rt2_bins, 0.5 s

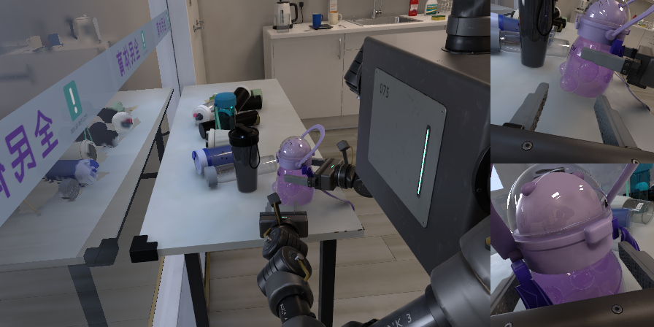R 192 -483 98, 82 -57 -6, -57 -82 0, 110. L 260 -331 72, -13 -98 -13, -99 13 0, 58. Camera 377 501 618, -3 -90 -44, -100 7 -7

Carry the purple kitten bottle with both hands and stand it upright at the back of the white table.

0 129 128 128 128 128 128 101 128 128 128 128 128 128 121
